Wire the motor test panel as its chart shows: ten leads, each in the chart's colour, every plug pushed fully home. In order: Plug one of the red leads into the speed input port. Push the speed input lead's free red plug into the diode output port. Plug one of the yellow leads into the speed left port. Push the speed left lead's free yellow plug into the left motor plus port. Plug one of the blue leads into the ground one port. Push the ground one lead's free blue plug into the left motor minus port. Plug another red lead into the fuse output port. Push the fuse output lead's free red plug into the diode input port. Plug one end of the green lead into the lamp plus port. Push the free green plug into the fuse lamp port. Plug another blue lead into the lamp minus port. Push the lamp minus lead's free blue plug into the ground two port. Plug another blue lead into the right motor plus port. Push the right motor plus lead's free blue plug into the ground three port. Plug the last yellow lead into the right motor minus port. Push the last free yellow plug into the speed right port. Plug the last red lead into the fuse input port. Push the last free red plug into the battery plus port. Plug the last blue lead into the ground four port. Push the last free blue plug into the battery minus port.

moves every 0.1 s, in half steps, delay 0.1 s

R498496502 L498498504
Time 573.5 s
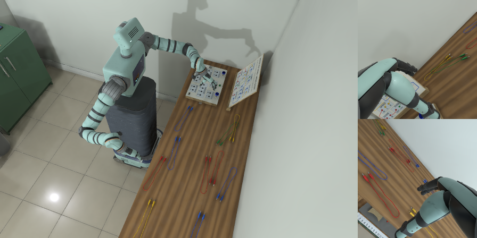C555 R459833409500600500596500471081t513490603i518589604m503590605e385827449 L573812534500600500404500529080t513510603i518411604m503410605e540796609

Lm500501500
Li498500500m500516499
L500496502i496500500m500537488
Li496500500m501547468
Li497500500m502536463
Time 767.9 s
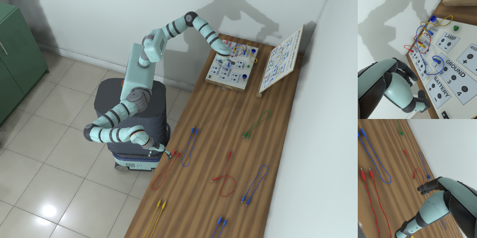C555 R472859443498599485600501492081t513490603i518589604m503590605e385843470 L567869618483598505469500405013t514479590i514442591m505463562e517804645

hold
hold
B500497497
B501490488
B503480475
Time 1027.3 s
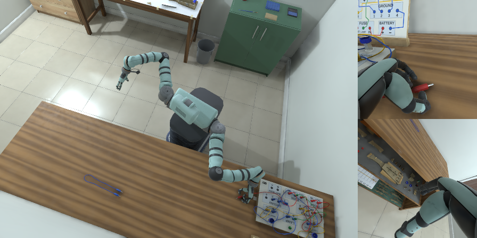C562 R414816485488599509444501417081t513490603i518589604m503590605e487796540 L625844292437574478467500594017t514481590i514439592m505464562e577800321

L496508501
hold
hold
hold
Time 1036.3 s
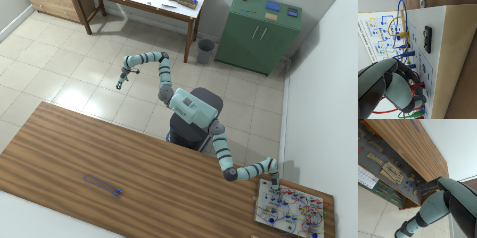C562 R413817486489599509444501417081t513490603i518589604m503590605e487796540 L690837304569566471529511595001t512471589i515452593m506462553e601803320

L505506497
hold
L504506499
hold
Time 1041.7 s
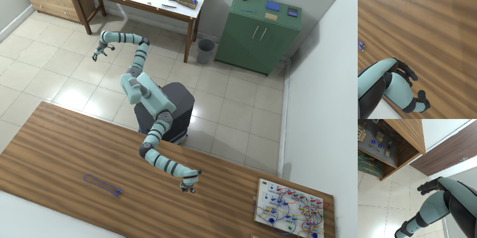C562 R357815550492599513420501440081t513490603i518589604m503590605e445795578 L533809293547573451573436475014t514479590i514442592m506464562e472776344

B536458465
B539455462
B541454462
B540454462
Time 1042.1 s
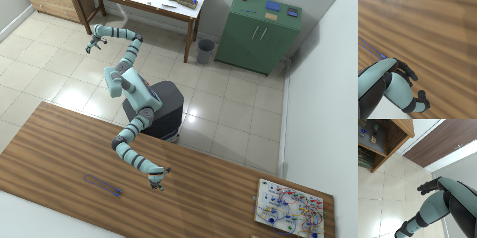C562 R340816571493599514414501449081t513490603i518589604m503590605e432795587 L487808296542573446569436467014t514479590i514442592m506464562e434776352

B537457464
B534461467
B529467473
B522475479
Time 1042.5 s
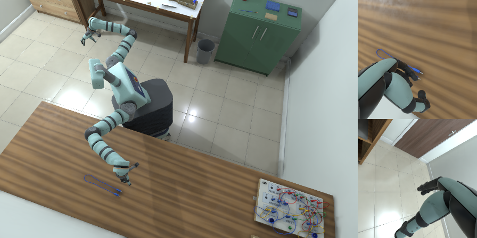C562 R327817592495599514409501459081t513490603i518589604m503590605e420796598 L443808303536573442565436460014t514479590i514442592m506464562e396776364

B514484486
B506494494
hold
hold
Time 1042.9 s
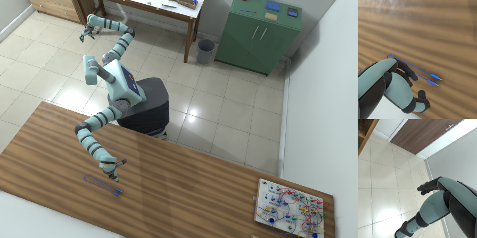C562 R323817599496599514407501462081t513490603i518589604m503590605e416796603 L429808306534573440564436458014t514479590i514442592m506464562e381776370

hold
hold
hold
hold
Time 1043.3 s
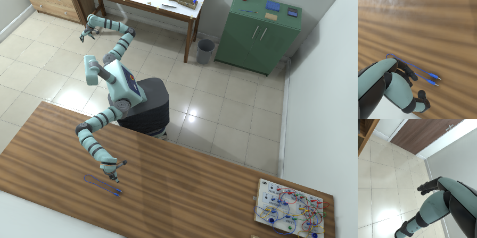C562 R323816598496599514407501462081t513490603i518589604m503590605e415795603 L430808306534573441564436458014t514479590i514442592m506464562e381776370

hold
L498498500505508495500
L492498501512516488500
L488498500519526482500
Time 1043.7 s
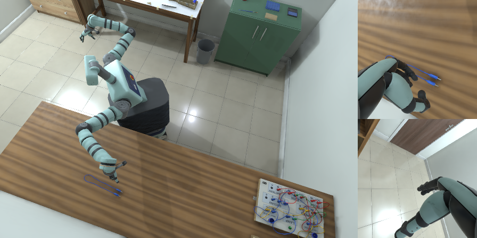C562 R324816598495599514407501462081t513490603i518589604m503590605e415795603 L429808305534574441560435453014t514479590i514442592m506464562e381775370

L486500498523532477500
L486504498528534476500
L484508496530534476500
L485510494530534474500
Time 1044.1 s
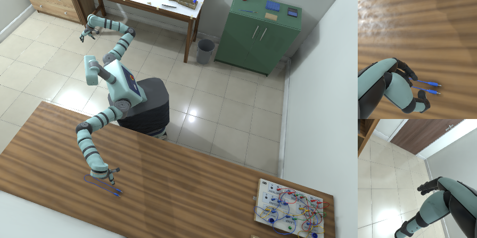C562 R324816598496599514407501462081t513490603i518589604m503590605e415795603 L426810305533579448534439429014t514479590i514442592m506464562e382774371

L487514494530534474500
L487518494530532476500
L489522494532532476500
L491528493532532474500
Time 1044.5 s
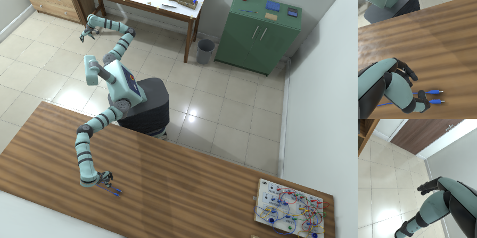C562 R324816598495599514407501462081t513490603i518589604m503590605e415795603 L423814304537583458502454411014t514479590i514442592m506464562e383777368

L491534491532530474500
L491544491534528474500
L495552491534526474500
L499558492532522476500
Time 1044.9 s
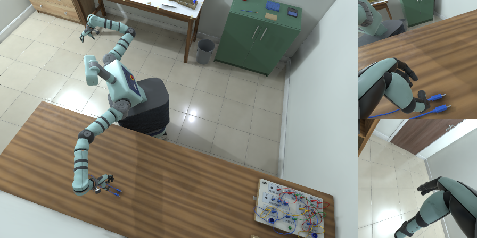C562 R324816598495599514407501462081t513490603i518589604m503590605e415795603 L421823302546584471474481405014t514479590i514442592m506464562e382786364

L503560492525518481500
L505550497514510490500
L506536499
L504516501
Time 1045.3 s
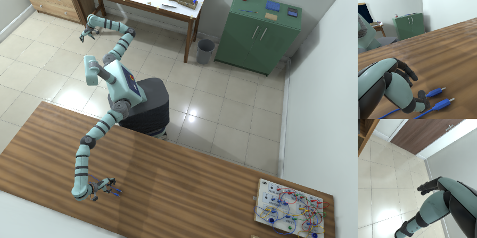C562 R324816598495599514407501462081t513490603i518589604m503590605e415796603 L421836301554582479463500407014t514479590i514442592m506464562e382799361

L502502502
hold
hold
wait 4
L499476504
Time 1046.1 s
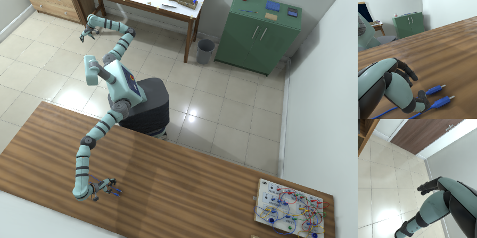C562 R324816598495599514407501462081t513490603i518589604m503590605e415795603 L421837301553582478463500407014t514479590i514442592m506464562e382800361

L496452501500502500500
L484436500503510494500
L474428498508520487500
L468438498513532480500
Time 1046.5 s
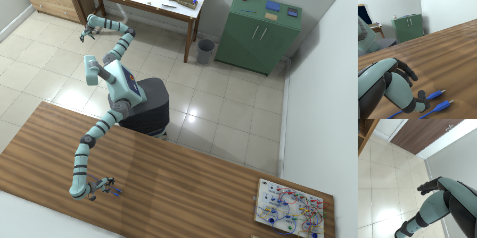C562 R324816598495599514407501462081t513490603i518589604m503590605e415795603 L419828300554581477460501409014t514479590i514442592m506464562e381796362

L464450497514540474500
L462460497516542472500
L462466497518542472500e450504539
L462472497518542472500e452502542
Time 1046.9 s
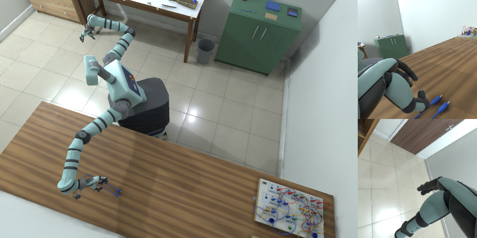C562 R323816598496599514407501462081t513490603i518589604m503590605e415795603 L411817299560574470438520424014t514479590i514442592m506464562e373794368

L462476497518542472500e453502544
L462478497518542472500
L462482495518540472500
L462486495520540473500
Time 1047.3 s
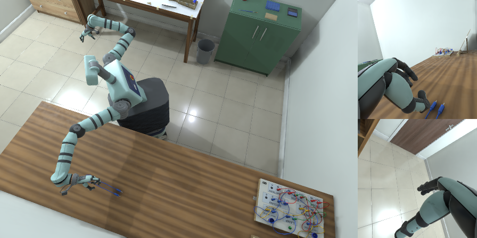C562 R324816598496599514407501462081t513490603i518589604m503590605e415795603 L403811298563566459424544452014t514479590i514442592m506464562e362794378

L462488495520540473500
L462490495520540473500
L462492495522540473500
L462494495522538473500
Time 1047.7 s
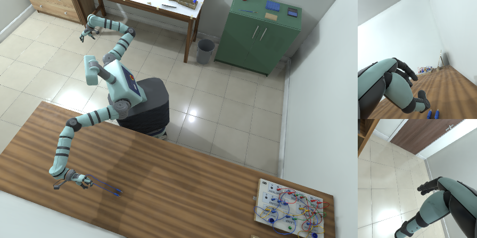C562 R324816598496599514407501462081t513490603i518589604m503590605e415795603 L394809296563560450426565485014t514479590i514442592m506464562e354795389

L464496495522536475500
L474498496517528480500
L484500496512520488500
L492500497505510493500
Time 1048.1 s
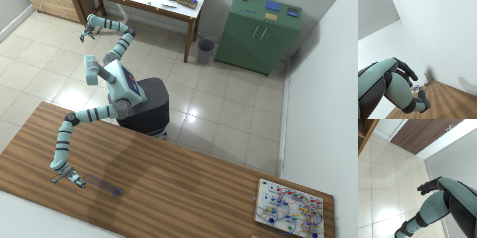C562 R324816598496599514407501462081t513490603i518589604m503590605e415795603 L385808294559557443439578515014t514479590i514442592m506464562e350795397

L498498500500504498500
hold
hold
hold
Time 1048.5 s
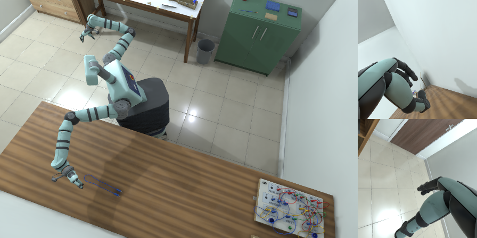C562 R324816598496599514407501462081t513490603i518589604m503590605e415795603 L384808294558556441443580520014t514479590i514442592m506464562e350795399

hold
L504498499
L506498499
L504498499e503494494
Le503494494
hold
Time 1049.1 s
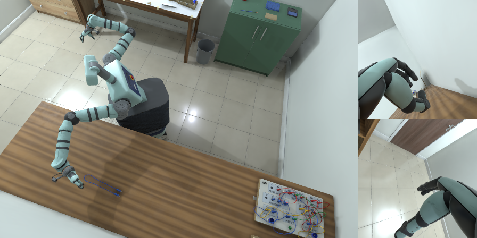C562 R324816598496599514407501462081t513490603i518589604m503590605e415796603 L384808294558556441443580520014t514479590i514442592m506464562e350794398

hold
R504492501 L504490501e500508500
R506476501500500502500e501482510 L508472503500500502500e504508503
R508458501e499466518 L510456503e512498502
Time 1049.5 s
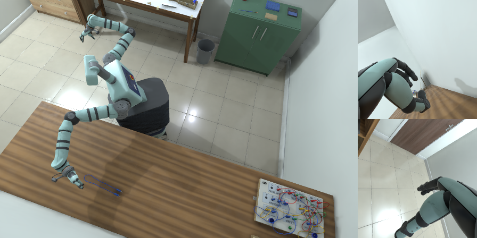C562 R324816598496599514407501462081t513490603i518589604m503590605e416795603 L384808294558556441443580520014t514479590i514442592m506464562e350795399

R508448503500500502500e497456524 L508446501500500502500e518490499
R504446501e492452525 L504446501e521488497
R500450498e488452525 L500452500e523488495
R496458497500500498500e489456523 L496464497500500498500e525490491
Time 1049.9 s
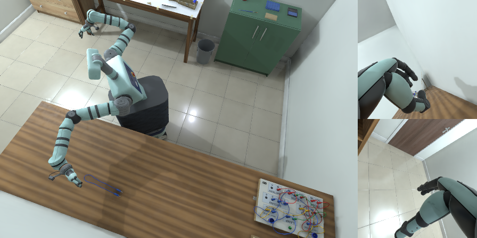C562 R325805599494599514407500462081t513490603i518589604m503590605e416787607 L386796294557557441441579519014t514479590i514442592m506464562e353792399

R496472497e489462521 L496478497e525496491
R498488498e492478515 L498496498502500498500e517512492
R500496498 L500504498
hold
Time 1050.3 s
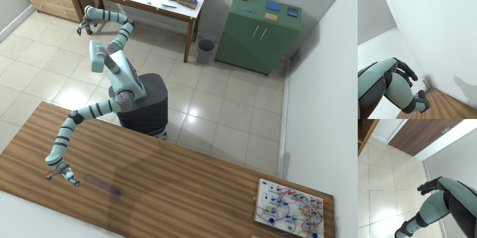C562 R324799598495599514407501462081t513490603i518589604m503590605e415779612 L385791294558557442442579520014t514479590i514442592m506464562e358791398

hold
R502496500500500500500
L504494501
B503495506
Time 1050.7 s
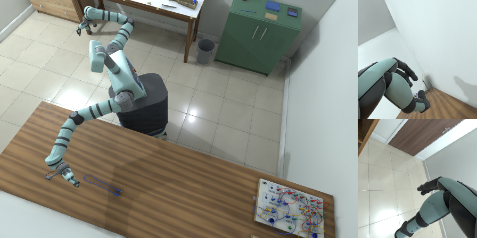C562 R323800598495599514407501462081t513490603i518589604m503590605e415779612 L384792294558557442443579520014t514479590i514442592m506464562e358791398

B508487518
B514479531
B520471543
B525463554
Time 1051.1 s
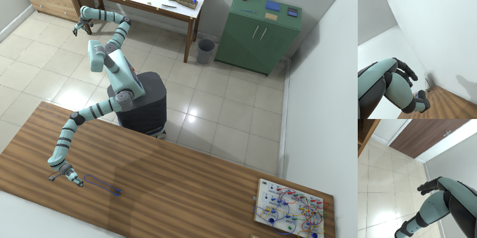C562 R314799595494599514410501457081t513490603i518589604m503590605e403779614 L391792294561557445441579517014t514479590i514442592m506464562e358792397

B529458563
B532455568
B534452571
B535452572
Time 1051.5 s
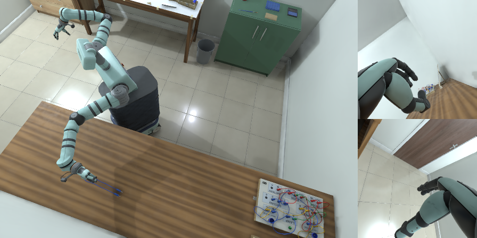C562 R277800582492599512419501441081t513490603i518589604m503590605e362779617 L409792302570557457439579505014t514479590i514442592m506464562e359791396

R502496500 B533454570
B530457564
B527462557
B522469547
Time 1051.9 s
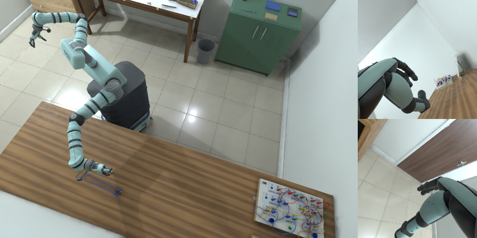C562 R239800559490599510434501425081t513490603i518589604m503590605e316779612 L428792313578557473440579492014t514479590i514442592m506464562e360791395

B516476535
B510485522
B504494509
hold
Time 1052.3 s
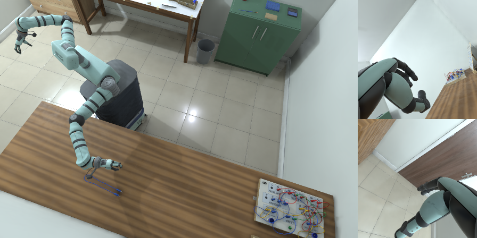C562 R222800543489599509443501418081t513490603i518589604m503590605e292779604 L438792320581557482441579486014t514479590i514442592m506464562e360791394

hold
hold
hold
hold
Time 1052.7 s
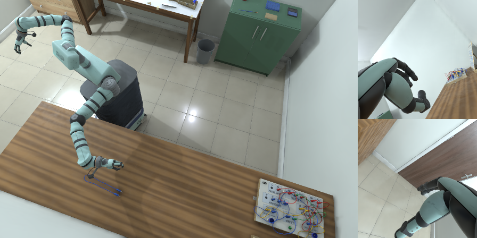C562 R222799543488599509443501418081t513490603i518589604m503590605e291779604 L439792321580557483441579485014t514479590i514442592m506464562e360791394

hold
hold
hold
Le500478500
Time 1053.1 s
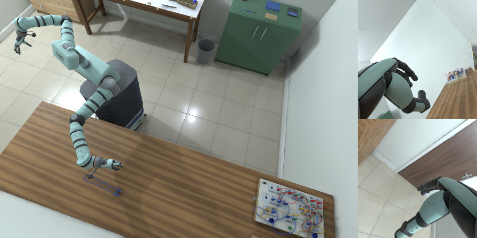C562 R222800543489599509443501418081t513490603i518589604m503590605e291779604 L439792321580557483441579485014t514479590i514442592m506464562e360791394

Le502456500
Le504448501
Le508448499
Le512452500
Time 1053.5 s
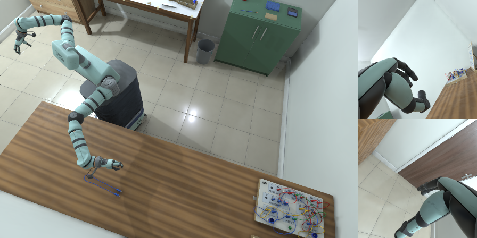C562 R222800543489599509443501418081t513490603i518589604m503590605e291779604 L439792321581557483441579485014t514479590i514442592m506464562e360783394

L497498495506506499500
L491500491515516496500
L484502484523524495500e484490512
L477502479529532492500e482486514
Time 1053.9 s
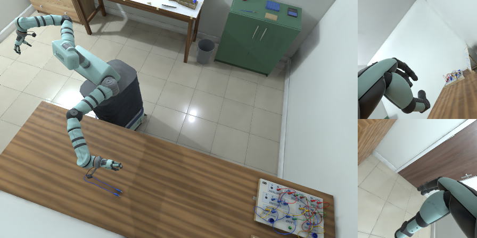C562 R222800543489599509443501418081t513490603i518589604m503590605e291779604 L437792319581556481442581493014t514479590i514442592m506464562e360777395

L477506477534536491500e479492517
L477508477535536493500
L477512477535536493500
L477512477536536491500
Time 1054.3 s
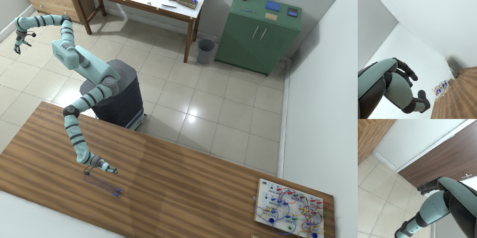C562 R222800543489599509443501418081t513490603i518589604m503590605e291779604 L432794314578557475450582528014t514479590i514442592m506464562e356774399

L477514477536534491500
L477516477535534493500
L479520477535536493500
L481522477535536493500
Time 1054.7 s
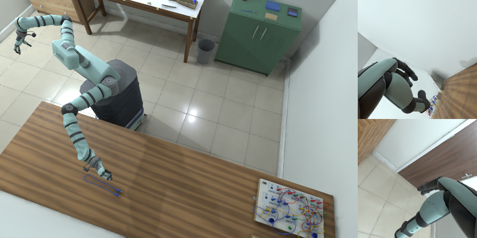C562 R222800543489599509443501418081t513490603i518589604m503590605e291779604 L426798308575559471468572562014t514479590i514442592m506464562e354772401

L481526479535534493500
L481528479535534493500
L483532477537534493500
L487536478537534493500
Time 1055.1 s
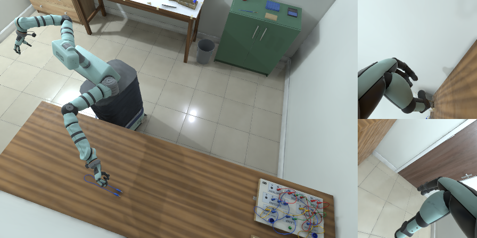C562 R222800543489599509443501418081t513490603i518589604m503590605e291779604 L420804303571563468492552585014t514479590i514442592m506464562e355772400

L487542480535536493500e521512481
L489550480535534493500e525514479
L489558480537534493500e534514474
L492564483537534495500e534528472
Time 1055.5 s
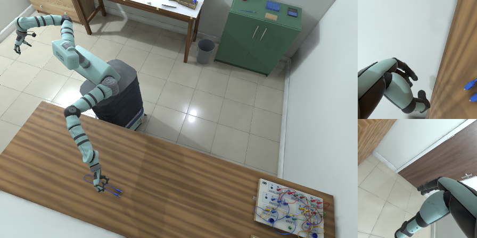C562 R222800543489599509443501418081t513490603i518589604m503590605e291779604 L417814298567567469518525595014t514479590i514442592m506464562e360772396

L498572488531526496500
L501572490523518497500
L503558492512512500500
L504538499
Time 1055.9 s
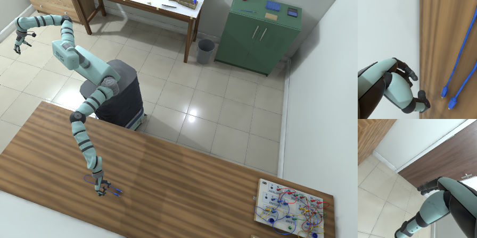C562 R222800543489599509443501418081t513490603i518589604m503590605e291779604 L415831295564572473538501593014t514479590i514442592m506464562e367780391

L504518501
hold
L502498502
hold
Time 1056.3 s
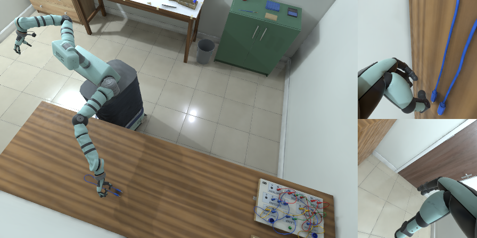C562 R222800543489599509443501418081t513490603i518589604m503590605e292779604 L416836294564572472540500592014t514479590i514442592m506464562e368783390

L503498505
L521508523500506500500e492508503
L539516542500510500500e487518504
L540520530500510500500
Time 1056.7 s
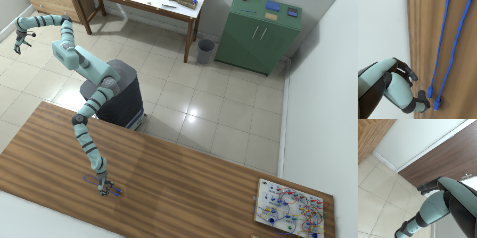C562 R222800543489599509443501418081t513490603i518589604m503590605e291779604 L418838297563572471543500590014t514479590i514442592m506464562e367784390

L535524509500506500500
L526524500
L519520495
L521512491
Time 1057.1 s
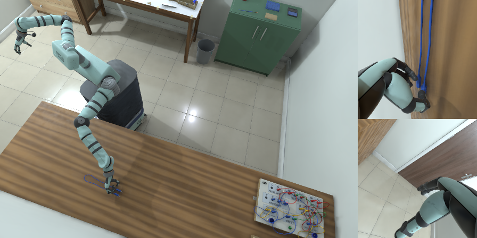C562 R222799543489599509443501418081t513490603i518589604m503590605e291779604 L425843299562572468546500589014t514479590i514442592m506464562e369789389

L528502490
L530498488i500501500
L528498486
L519504493
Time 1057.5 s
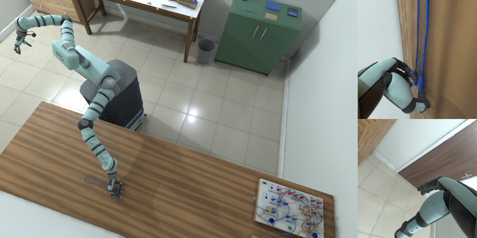C562 R222800543489599509443501418081t513490603i518589604m503590605e291779604 L431845296562572469546500589014t514479590i514442592m506464562e374791387

L506510501
hold
L502508500
hold
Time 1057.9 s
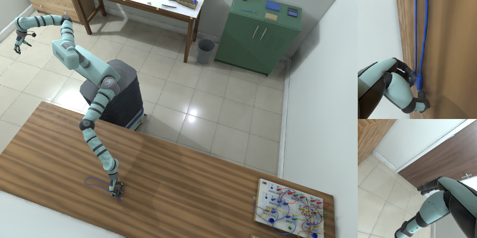C562 R222800544489599509443501418081t513490603i518589604m503590605e291779604 L431845296561572468546500589013t514479590i514443591m506464562e376793386

Li500499500
hold
Lt501498500i500502500
Lt501495500i501504501
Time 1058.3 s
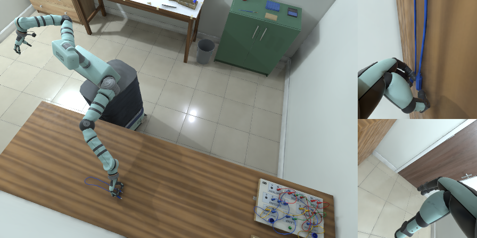C562 R222800543489599509443501418081t513490603i518589604m503590605e291779604 L431846296561572468546500589013t514479590i514442591m506464562e376793386

hold
Li500504500
Lt500498500i500505500
Li500505500
